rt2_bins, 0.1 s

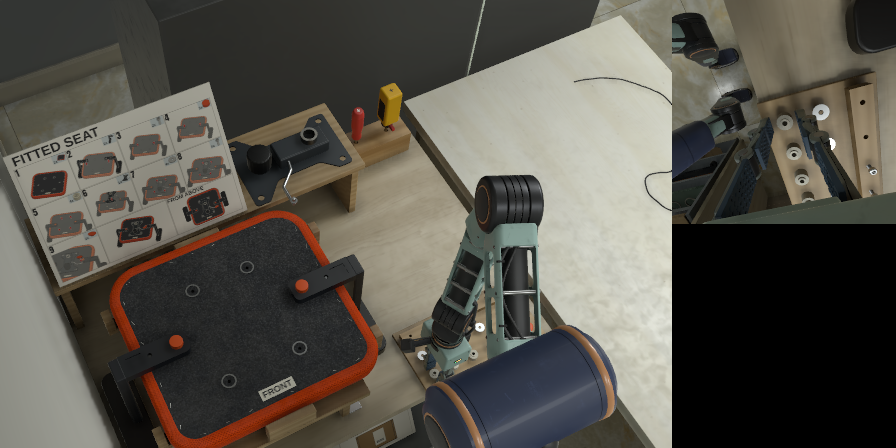R 308 -86 33, 0 0 -100, 100 0 0, 35. Base. Camera -265 526 1865, 46 -27 -84, -47 -88 3

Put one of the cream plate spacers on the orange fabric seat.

0 128 128 128 128 128 128 233 128 128 128
